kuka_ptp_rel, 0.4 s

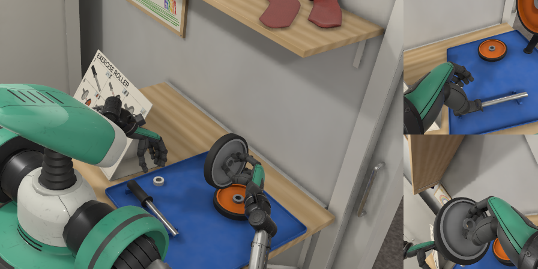R joints 20 50 -16 115 112 -25 17, 506 -109 1152, 8 99 -14, 95 -3 31, 26, tips 15 27 124, 23 67 126, 5 69 126, -11 43 56, -22 42 51. L joints 44 57 -36 126 64 -74 57, 445 125 1037, -13 -40 -91, -99 9 10, 47, tips 15 -16 124, 21 -77 125, 4 -78 125, -13 -77 122, -27 -80 110. Torso joints 303. Base. Camera -454 -726 2026, 65 50 -57, 66 -75 10

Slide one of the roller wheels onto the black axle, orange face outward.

R: PTP_REL {A1 0.76, A2 2.02, A3 3.25, A4 0.00, A5 -0.53, A6 -3.72, A7 -4.61}
R: GRIP(11.4)
L: PTP_REL {A1 -4.97, A2 2.88, A3 -5.81, A4 5.26, A5 -13.78, A6 2.67, A7 -3.95}
L: GRIP(46.4)
